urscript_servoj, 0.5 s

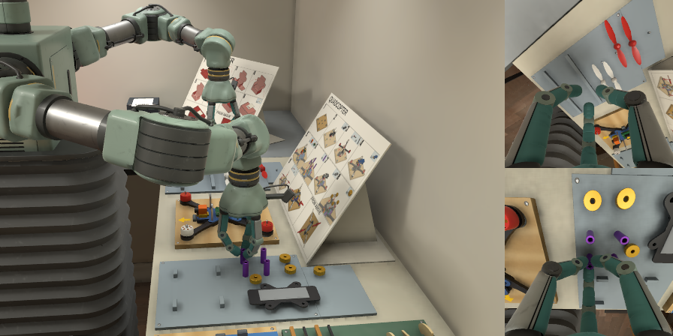R joints 88 41 -103 109 -124 91 -19, 465 -190 34, 0 0 -100, -48 -88 0, 6, tips 0 -10 146, 11 6 146, -10 6 146. L joints 105 57 -108 113 -115 98 22, 448 304 131, 0 0 -100, 100 -5 0, 25, tips 0 21 147, 18 -10 147, -18 -10 146. Torso joints 361. Base. Camera 364 -1097 572, 12 92 -37, 99 -12 2
servoj([1.5278, 0.7089, -1.7994, 1.8964, -2.1628, 1.5916, -0.3373]) # right
rq_move(244) # right
set_thumb([0.000, -0.010, 0.146]) # right
set_index([0.011, 0.006, 0.146]) # right
set_middle([-0.010, 0.006, 0.146]) # right
servoj([1.8294, 0.9989, -1.8900, 1.9735, -2.0104, 1.7080, 0.3779]) # left
rq_move(209) # left
set_thumb([0.000, 0.021, 0.147]) # left
set_index([0.018, -0.010, 0.147]) # left
set_middle([-0.018, -0.010, 0.146]) # left
set_torso([0.361])
set_base([0.000, 0.000, 0.0000])

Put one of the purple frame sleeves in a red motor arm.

servoj([1.5833, 0.6628, -1.7741, 1.9095, -2.1279, 1.6498, -0.3153]) # right
rq_move(255) # right
set_thumb([0.000, 0.000, 0.141]) # right
set_index([-0.003, -0.001, 0.138]) # right
set_middle([0.003, -0.002, 0.138]) # right
set_index([0.018, -0.010, 0.146]) # left
set_base([0.000, 0.000, -0.0001])
